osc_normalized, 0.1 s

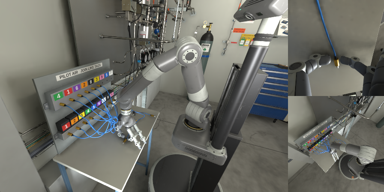R 426 230 741, -10 14 -99, -99 12 12, 23, tips 0 -25 158, 30 123 159, 0 21 160, -30 125 157. Camera 97 750 1353, 36 -82 -45, -90 -43 6

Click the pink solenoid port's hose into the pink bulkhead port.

[0.000, 0.002, -0.012, 0.000, 0.000, 0.000, 0.80, 0.000, 0.011, 0.000, 0.000, 0.000, 0.000, 0.000, -0.009, 0.000, 0.000, 0.000, 0.000]
